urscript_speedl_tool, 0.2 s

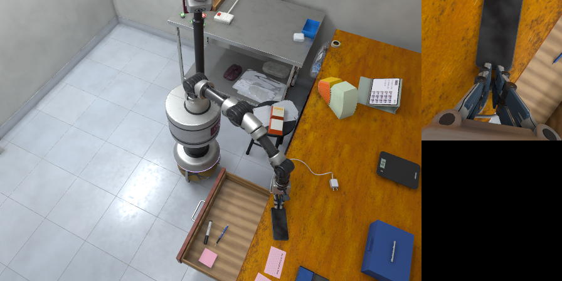R 359 1447 503, 5 95 -32, -99 9 10, 10. Camera 2299, 0 85 52, 100 0 0

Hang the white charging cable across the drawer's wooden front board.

speedl(in_tool([0.004, -0.011, -0.151, 0.13, 0.04, -0.01]), a=5)
rq_move(255)
